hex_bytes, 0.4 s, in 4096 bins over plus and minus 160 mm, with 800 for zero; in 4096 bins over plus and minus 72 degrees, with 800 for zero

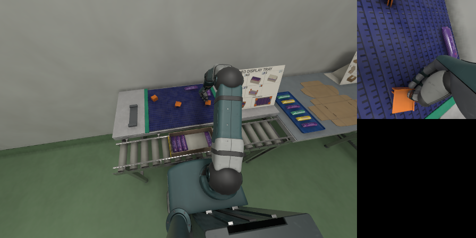R 222 717 672, 41 87 -28, -52 47 71, 1, tips 15 37 123, 22 54 125, 4 53 125. Base. Head -7 56. Camera 1610, 0 83 56, 100 0 0

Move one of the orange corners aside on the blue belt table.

800800800800800800D3B7FE7B380280287D81180086D800800800800800800
